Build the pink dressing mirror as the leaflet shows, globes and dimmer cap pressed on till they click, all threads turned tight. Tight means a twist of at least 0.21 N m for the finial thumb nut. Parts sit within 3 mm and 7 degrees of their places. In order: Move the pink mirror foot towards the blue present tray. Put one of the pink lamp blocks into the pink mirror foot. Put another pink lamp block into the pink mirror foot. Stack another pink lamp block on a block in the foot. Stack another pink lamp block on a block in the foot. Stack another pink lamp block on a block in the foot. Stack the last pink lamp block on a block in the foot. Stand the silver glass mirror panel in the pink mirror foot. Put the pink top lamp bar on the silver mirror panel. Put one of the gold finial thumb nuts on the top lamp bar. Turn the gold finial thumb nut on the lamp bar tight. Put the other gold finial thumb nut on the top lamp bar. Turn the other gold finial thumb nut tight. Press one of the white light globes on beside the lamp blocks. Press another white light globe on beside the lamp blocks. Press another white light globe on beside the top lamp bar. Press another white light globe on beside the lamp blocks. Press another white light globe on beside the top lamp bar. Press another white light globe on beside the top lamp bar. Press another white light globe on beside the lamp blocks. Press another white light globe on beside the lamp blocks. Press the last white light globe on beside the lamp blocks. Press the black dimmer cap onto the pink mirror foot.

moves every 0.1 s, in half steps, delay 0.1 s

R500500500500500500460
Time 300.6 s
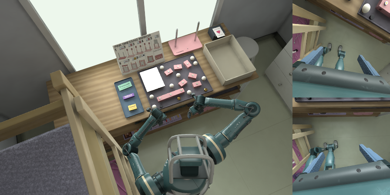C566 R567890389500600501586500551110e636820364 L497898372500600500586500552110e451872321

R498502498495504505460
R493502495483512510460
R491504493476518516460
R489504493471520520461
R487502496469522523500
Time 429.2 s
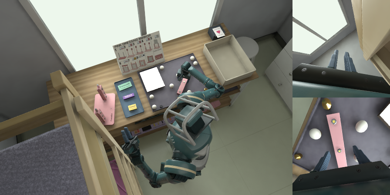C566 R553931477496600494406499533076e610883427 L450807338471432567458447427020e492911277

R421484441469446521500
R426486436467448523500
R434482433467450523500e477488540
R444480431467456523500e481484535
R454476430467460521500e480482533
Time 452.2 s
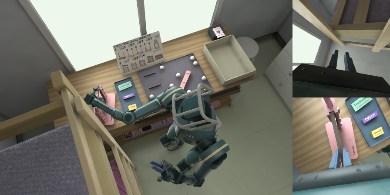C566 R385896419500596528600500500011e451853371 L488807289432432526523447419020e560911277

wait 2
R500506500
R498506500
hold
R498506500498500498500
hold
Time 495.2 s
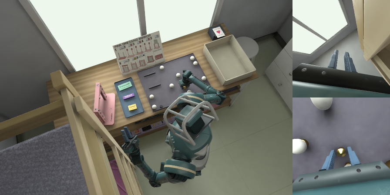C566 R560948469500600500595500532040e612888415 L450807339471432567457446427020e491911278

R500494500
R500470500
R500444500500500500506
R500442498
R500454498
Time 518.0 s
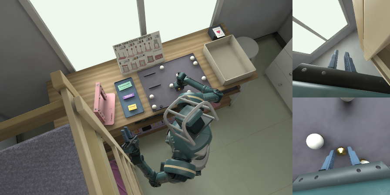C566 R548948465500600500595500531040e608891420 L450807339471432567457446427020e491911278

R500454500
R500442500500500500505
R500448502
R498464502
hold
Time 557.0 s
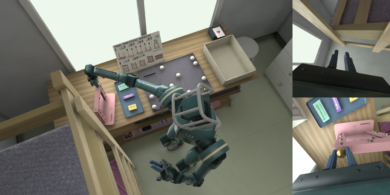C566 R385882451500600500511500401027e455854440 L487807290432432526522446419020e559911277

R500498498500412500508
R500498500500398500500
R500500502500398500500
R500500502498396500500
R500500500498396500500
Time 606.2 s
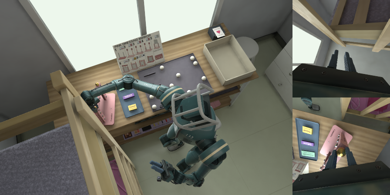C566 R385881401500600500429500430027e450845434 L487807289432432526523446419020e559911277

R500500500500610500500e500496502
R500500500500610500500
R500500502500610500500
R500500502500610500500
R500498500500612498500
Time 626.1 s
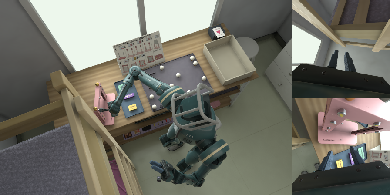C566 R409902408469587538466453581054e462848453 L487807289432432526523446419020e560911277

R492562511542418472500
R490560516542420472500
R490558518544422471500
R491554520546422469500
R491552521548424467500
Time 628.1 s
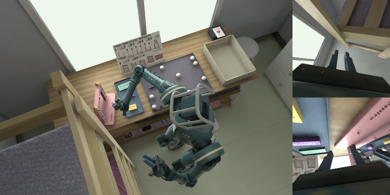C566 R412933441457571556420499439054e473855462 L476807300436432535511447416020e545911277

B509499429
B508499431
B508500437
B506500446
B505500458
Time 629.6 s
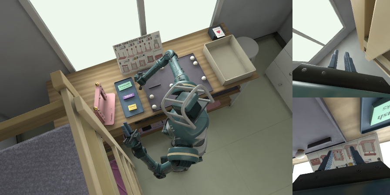C566 R463933500490570570401499486054e530855489 L449807346462432562468447422020e497911293

B508504429
B507504434
B506503442
B505502452
B504502465
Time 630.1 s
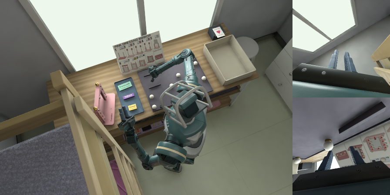C566 R502933517510571570401499515054e561855489 L446807373481432570448447434020e478911307

B502501479
hold
hold
hold
hold
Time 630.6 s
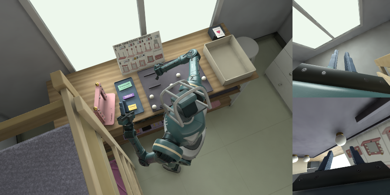C566 R513933520515571569402499522054e569855487 L446807381486432572443447438020e474911312

hold
R499518504500498500500
R497536508
R497540508
R499532508
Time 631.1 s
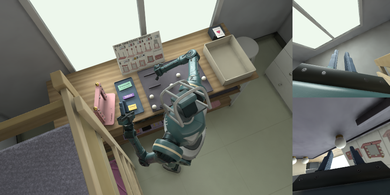C566 R513935520514571569402499521054e567857487 L446807380486432572443447438020e474911312

R501530508
R503528508500498500460
R501520504500498500460
R500508502500500498460
R500502500500500500460
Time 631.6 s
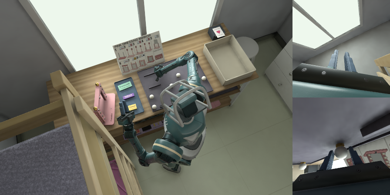C566 R513944523514570570402500520043e565860487 L446807381486432572443446438020e474911312

R500500500500500500465
hold
hold
hold
hold
R500466500 L490500530491500493480
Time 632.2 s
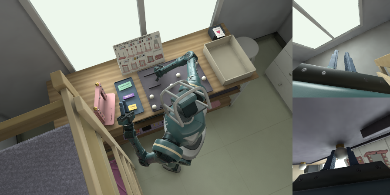C566 R513945523514570570402500520034e564860487 L446807380486432572443447438020e474911312

R498432498498502502500 L479502562480502487500
R490416483496506513500 L471508583473502480500
R475416465495510525500 L469520591470500476500
R457432441490518542500 L467534594470500476500
R441454424483526553500 L467548592470500476500
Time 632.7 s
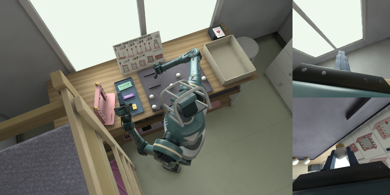C566 R509926517508574566404487526034e571854487 L440810399477451584434445449000e473907331

R430464419480530557500 L468562587470500474500
R422468420478528556500 L469570581472500474500
R416474423475528552500e472502504 L470578573474500473500
R411480426473528550500e460504504 L471584565474498473500
R407484430470526547500 L472592559476496475500e512500510
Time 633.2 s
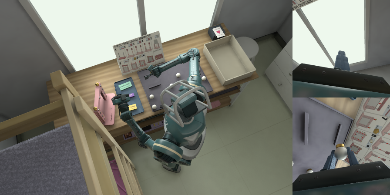C566 R488917495482584551432452555034e569853488 L431829422469481593421451463000e475903342

R406490433470524543500 L473596552478496475500e497504490
R402496437469522539500 L472598544480496475500e496504488
R399500442471520535500 L473600538480496477500e508504501
R399504444470518533500 L475602534480494477500e519506505
R397506446470518531500 L476604528482492476500e519506505
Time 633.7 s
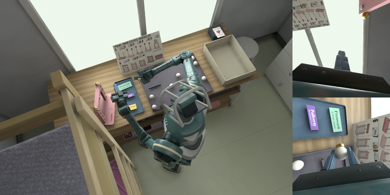C566 R461915478459585533465452581034e555858487 L423855434463507593412464468000e477904343

R398510450472516528500 L477606520482492476500
R398514452471514524500 L476606514482492476500
R399516456473512522500 L475606508485492478500
R399520456473512522500 L474608502487492478500e511506494
R397522458475512520500 L475608495487490478500e507506493
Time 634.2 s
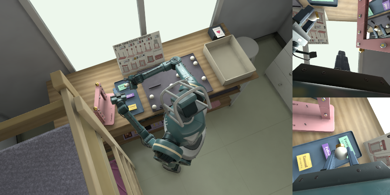C566 R433919464443581517487471595034e537867481 L416884439461529587408479466000e482906344

R397524460474510518500 L477606491485488480500e500506488
R398524462474508518500 L476606485487488480500e498506486
R402526464476508516500 L475604481487488480500e501506490
R413524468480506513500 L476604475487488480500
R430520476485504510500 L476598471489488481500
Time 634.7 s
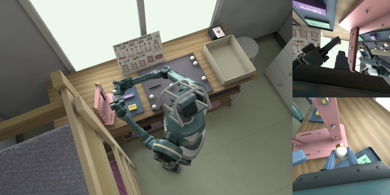C566 R406925453432573503499495600034e518876468 L409914435459548578410493457000e483907341

R462510487493502507500 L480586473492488485500
R488504498498502502500 L485570478492490487500
L494540489
R502500502 L497510496
hold
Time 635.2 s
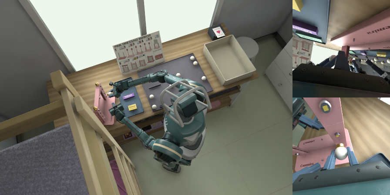C566 R399927451429571501501500600034e511878460 L405932429459557571413500451000e483908340

hold
hold
L500500500
L497510505
L490530514
L484544518500500498500e477486507
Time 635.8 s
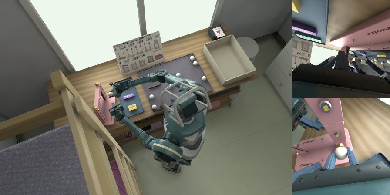C566 R399927451429571501501500600034e511878461 L405933430459557571413500451000e483908341

L484548518
L486546514
L493542509
L498542502
L502552498
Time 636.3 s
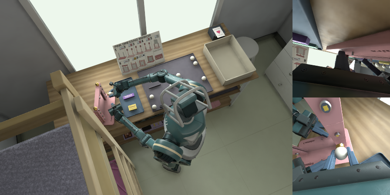C566 R399927451429571501501500600034e511878461 L401944434459557572413500450000e478904343

L507562493
L510564488493500493500
hold
hold
hold
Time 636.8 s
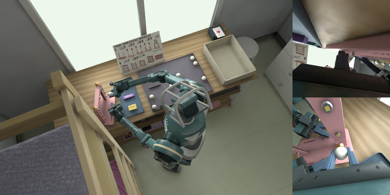C566 R399927451429571501501500600034e511878461 L400943435457551574414500450000e477903344

R490526503
R484548504
R484558504500498498500
R483550507
R479536505
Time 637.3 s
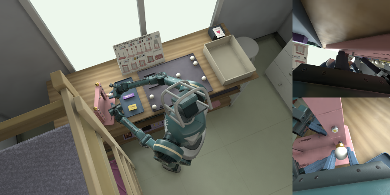C566 R397934451429571500500500600034e509880456 L400943435456551574414500450000e477904344

R476522503
R476510503
R480506503
R486504502
hold
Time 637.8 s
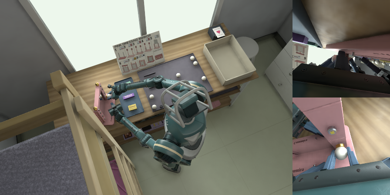C566 R393939451430571500500500600034e503880449 L400943435456551574414500450000e477904344

hold
R484504502
R476502501
R472500500
R468500501
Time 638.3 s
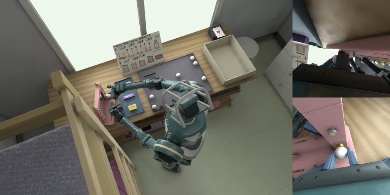C566 R393939451431572500500500600034e502879447 L401943435457551574414500450000e477904344

R467498499
R469494498
hold
hold
R488504504
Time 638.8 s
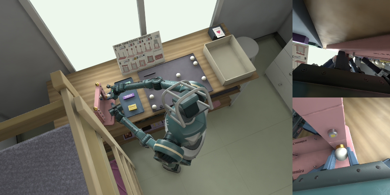C566 R392939451432573501500499600034e500878446 L400943435457551574414499450000e477904344

R507512505
R511514507
R511516505
hold
hold
R502510502
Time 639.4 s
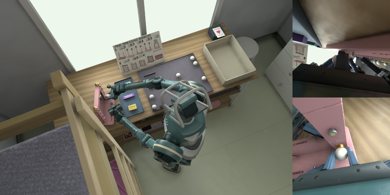C566 R391939451429570500500499600034e502879448 L400943435456551574414500450000e477904343

R496506501499500496515
R496506501
hold
R496506503
R498502502
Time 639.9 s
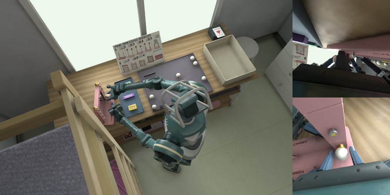C566 R391939451429571501500499600049e501879447 L400943435457551574414500450000e477904344

R516484502e527494545
R543466504500500498505
R572466512501500490500
R591478517503500481500
R604492523507500475500
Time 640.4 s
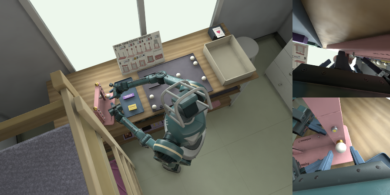C566 R400932452431573501500499600054e511878460 L400943435457551574414500450000e477904344

R609500527508500469500
R609504529507500467500
R609504531505502467500
R610504533505502467500e554470541
R608502535505502467500
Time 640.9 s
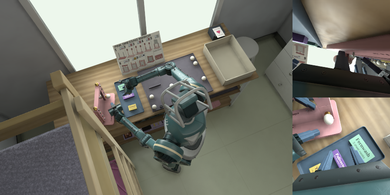C566 R427930458450586507500492600054e528873475 L400943435457551574414500450000e477904344

R608500537503504467500
R610500537503504465500
R609500539503504465500
R609500539503504465500
R609500539501504465500
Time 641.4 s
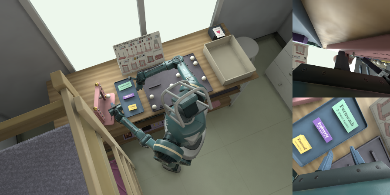C566 R460929468480597513501487599054e542866483 L400943435457551574414500450000e477904344

R607500541501504465500
R607500541499504464500
R609500541499506464500
R607500543499506464500
R605502544497506464500e543474506
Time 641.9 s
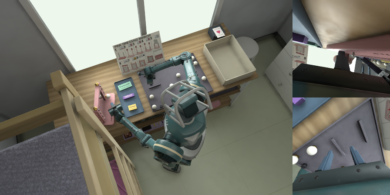C566 R491927478511598514501486599054e556860487 L400943435457551574414500450000e477904344

R605504544495506462500
R603506544493504463500
R603510542493504463500
R601510542493504463500
R597514541490504461500
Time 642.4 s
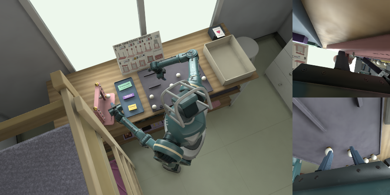C566 R520928490543590508502490600054e567855487 L400943435457551574414500450000e477904344

R592518539489504463500
R579520533489502467500
R562518525490502473500
R533512516494500485500
R509506507
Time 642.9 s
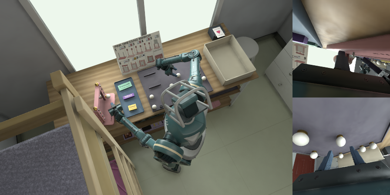C566 R545932499569573498503499600054e571856487 L400943435457551574414500450000e477904344

R497502505500500498500
R494502503
hold
hold
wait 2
R490504503
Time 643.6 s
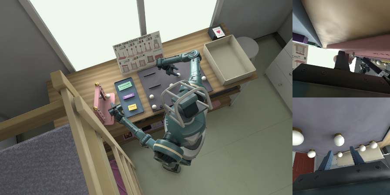C566 R546932499571571498503500600054e571857487 L400943435457551574414500450000e477904344

hold
R494504503
R496504503
hold
R496504503
R504516499
R512534498
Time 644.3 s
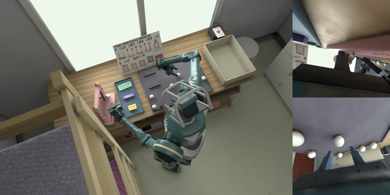C566 R545933499571571498503500600054e570857487 L400943435457551574414500450000e477904344

R514540498
R512538498
R510536501
R506534501500500500460
R502524502500500500460
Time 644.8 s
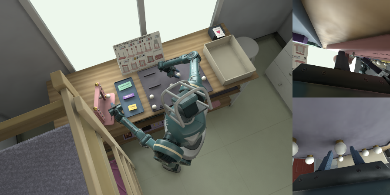C566 R549942499571571498503500600054e570860486 L400943435457551574414500450000e477904344

R498514502500500498460
R496506503500500498460
hold
hold
hold
hold
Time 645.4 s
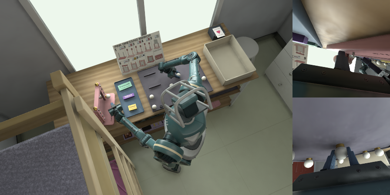C566 R550945499571570498503500600034e569861486 L400943435457551574414500450000e477904344

R496472503
R492438501
R477420497499500506500
R456424490500500512500
R428444480499500518500
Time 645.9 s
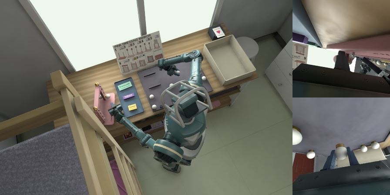C566 R549933498569572498503500600034e573856486 L400943435457551574414500450000e477904344

R405466473499500524500
R395478471500500528500e471494506
R393480471498500531500
R393482469498500531500
R393484469500500530500
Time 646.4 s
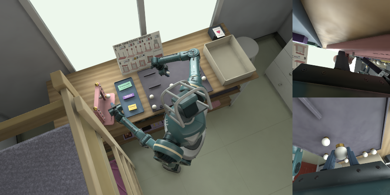C566 R522922490547588498502501600034e569853488 L400943435456551574414500450000e477904344

R391484469500500530500
R391484469498500531500
R391486469499500533500
R391488469501500532500
R391488469501500532500
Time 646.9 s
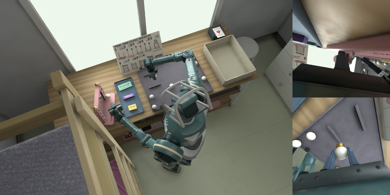C566 R493916480519598498502501600034e558856488 L400943435456551574414500450000e477904344

R389490471499500533500
R389492469499500533500
R389492469500500530500
R389492469500500530500e450504489
R389494469501500532500e452506487
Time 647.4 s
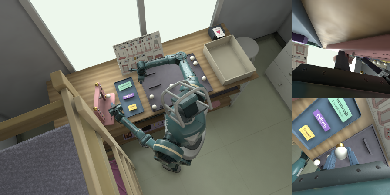C566 R464912471489599499501502600034e545859486 L400943435456551574414500450000e477904344

R391496469501500532500
R389498469501500532500
R389500471501500532500
R391502471501500532500
R391502469501500532500
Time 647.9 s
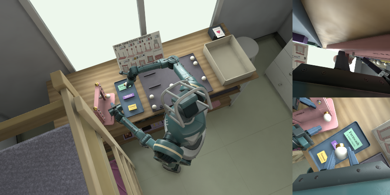C566 R438910463463593499501501600034e531862480 L400943435456551574414500450000e477904344

R389502469501500532500
R389504471500500530500
R393508473500500530500
R406508475502500528500e454512462
R424508480501500522500
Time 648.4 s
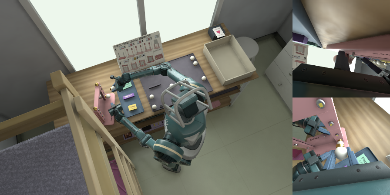C566 R406909453435576499500501600034e516868470 L400943435456551574414500450000e477904344

R456506492
R484508500501502504500
hold
hold
hold
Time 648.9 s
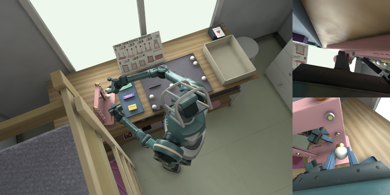C566 R399909451429570500501500600034e511869465 L400943435456551574414500450000e477904344

hold
R497510505
R497510505
hold
R496508503
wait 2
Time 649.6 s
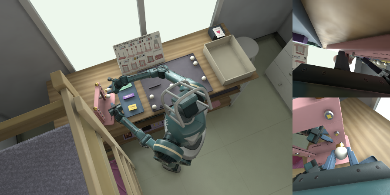C566 R399910451429570500501500600034e511870465 L400943435456551574414500450000e477904344

R490534503500498498500
R482560505
R476560501500498498500
R474544502
R474526502
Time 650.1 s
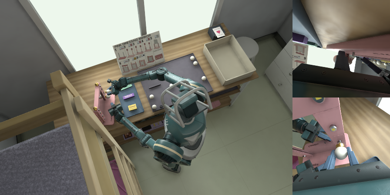C566 R396919451430571499499500600034e509872462 L400943435456551574414500450000e477904344

R476512501
R482504503
hold
hold
hold
